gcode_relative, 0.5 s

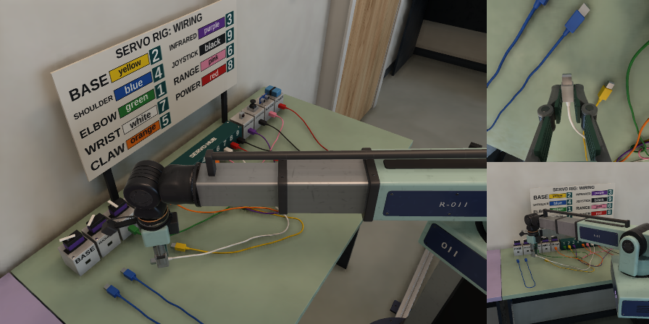R 594 -458 873, 0 0 -100, -41 -91 0, 15. Base. Camera 752 72 1608, -44 -62 -65, -82 58 1

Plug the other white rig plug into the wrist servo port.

G91 G1 X-27.0 Y-58.6 Z6.9 A0.2 B-0.1 C-18.8 S0.0
